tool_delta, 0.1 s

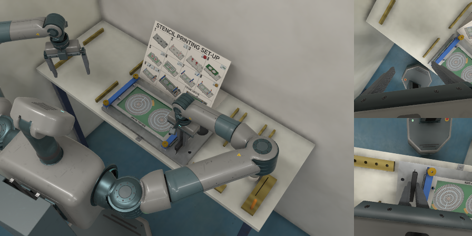R 27 1276 752, 0 100 0, -78 0 62, 15. L -454 1130 1010, 0 100 0, 99 0 13, 128. Base. Camera 1339, 0 83 56, 100 0 0

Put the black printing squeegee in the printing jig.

R501501507500499500494 L500500500 B500500500
